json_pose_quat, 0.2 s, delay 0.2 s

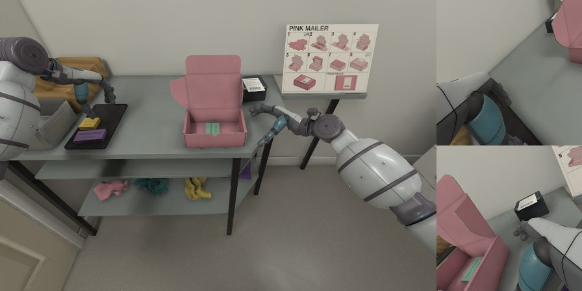R 810 -139 34, -3 89 -46, 100 4 1, 119, tips 21 -33 140, 30 149 141, 5 150 142. L 830 422 113, 1 -1 -100, -94 33 -1, 72, tips 22 -12 154, 30 -104 155, 6 -104 155. Base. Head 0 46. Camera 230 0 527, 70 0 -72, 0 -100 0
{"right": {"position": [0.810, -0.139, 0.034], "rotation": [0.372, -0.588, -0.619, -0.364], "gripper": 0.119, "thumb": [0.021, -0.033, 0.140], "index": [0.030, 0.149, 0.141], "middle": [0.005, 0.150, 0.142]}, "left": {"position": [0.830, 0.422, 0.113], "rotation": [0.000, -0.579, 0.815, -0.008], "gripper": 0.072, "thumb": [0.022, -0.012, 0.154], "index": [0.030, -0.104, 0.155], "middle": [0.006, -0.104, 0.155]}, "base": [0.000, 0.000, 0.000], "head": [-0.001, 0.799]}

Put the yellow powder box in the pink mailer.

{"right": {"position": [0.811, -0.140, 0.033], "rotation": [0.372, -0.589, -0.618, -0.365], "thumb": [0.022, -0.034, 0.141], "index": [0.030, 0.148, 0.141]}, "left": {"position": [0.855, 0.503, 0.065], "rotation": [0.005, -0.686, 0.727, -0.006], "gripper": 0.073, "thumb": [0.021, -0.011, 0.154], "index": [0.030, -0.105, 0.155], "middle": [0.006, -0.105, 0.155]}, "head": [0.001, 0.797]}
